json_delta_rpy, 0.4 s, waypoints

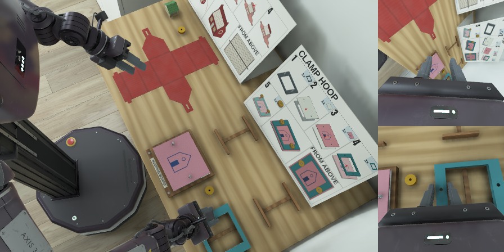R 494 -324 28, 61 19 -77, 31 -95 0, 29. L 330 101 248, 63 -19 -76, 72 -23 65, 39. Base. Camera 381 -424 1134, 8 34 -94, 99 -16 2

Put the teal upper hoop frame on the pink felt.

{"right": {"position": {"x": 0.0, "y": -0.1, "z": 0.8}, "rotation": {"roll": 0.6, "pitch": 0.2, "yaw": -0.4}, "grip": 0.00}, "left": {"position": {"x": -0.1, "y": 0.0, "z": 0.1}}, "base": {"forward": -0.1, "left": -0.4, "turn_left": 0.0}}
